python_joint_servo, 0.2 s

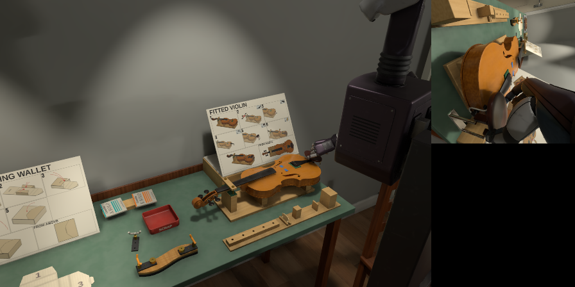R joints 41 71 -96 80 -143 -21 154, 435 -374 122, 64 -19 -74, 27 96 0, 33, tips 12 8 105, 11 69 105, 5 38 53, -8 36 47, -18 36 42. Torso joints 878. Base. Camera -254 787 903, 66 -57 -49, -65 -76 -1
arm.servo_j([0.714, 1.239, -1.667, 1.389, -2.498, -0.369, 2.684])
arm.gripper.move(0.033)
arm.move_thumb(0.012, 0.008, 0.105)
arm.move_index(0.011, 0.069, 0.105)
arm.move_middle(0.005, 0.038, 0.053)
arm.move_ring(-0.008, 0.036, 0.047)
arm.move_little(-0.018, 0.036, 0.042)
torso.move(0.878)
base.move(0.000, 0.000, 0.000)

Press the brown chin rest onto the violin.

arm.servo_j([0.726, 1.232, -1.674, 1.421, -2.438, -0.338, 2.624])
arm.gripper.move(0.018)
arm.move_thumb(0.014, 0.040, 0.098)
arm.move_index(0.016, 0.039, 0.097)
arm.move_ring(-0.008, 0.036, 0.046)
